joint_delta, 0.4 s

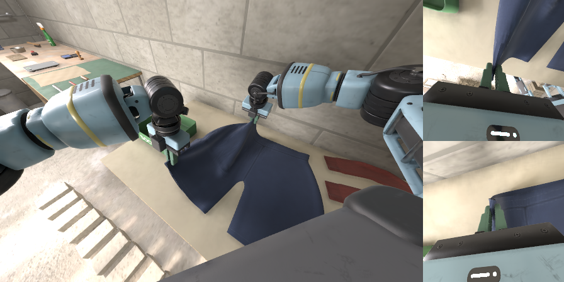R joints 126 43 -115 78 -99 70 -90, 643 -377 109, 25 -23 -94, -79 -62 -6, 9. L joints 118 11 -88 89 92 -99 26, 482 15 162, -3 11 -99, -79 -61 -5, 9. Torso joints 413. Base. Head -17 46. Camera 187 -24 521, 67 -21 -72, -30 -96 0

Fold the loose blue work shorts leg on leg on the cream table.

R517544501552489498513499 L516474509511515477539497 B500500500
